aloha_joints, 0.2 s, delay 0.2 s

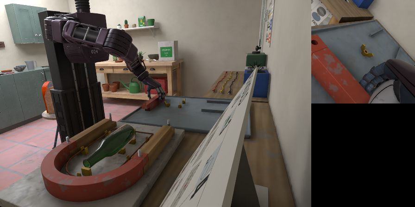R joints 79 -3 -120 114 31 -81 114, 342 140 43, 0 0 -100, 94 35 0, 45, tips 13 11 104, 17 68 106, 3 68 105, -11 69 102, -23 70 92. Torso joints 706. Base. Camera 919 -683 321, -55 78 -29, 83 56 -6
[1.384, -0.060, -2.091, 1.985, 0.535, -1.411, 1.985, 0.56, 0.013, 0.011, 0.104, 0.017, 0.068, 0.106, 0.003, 0.068, 0.105, -0.011, 0.069, 0.102, -0.023, 0.070, 0.092, 0.706, 0.000, 0.000, 0.000]

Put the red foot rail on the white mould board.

[1.383, -0.060, -2.091, 1.986, 0.534, -1.411, 1.986, 0.24, 0.014, 0.029, 0.105, 0.019, 0.060, 0.107, 0.003, 0.060, 0.107, -0.013, 0.061, 0.104, -0.024, 0.070, 0.092, 0.706, 0.000, 0.000, 0.000]
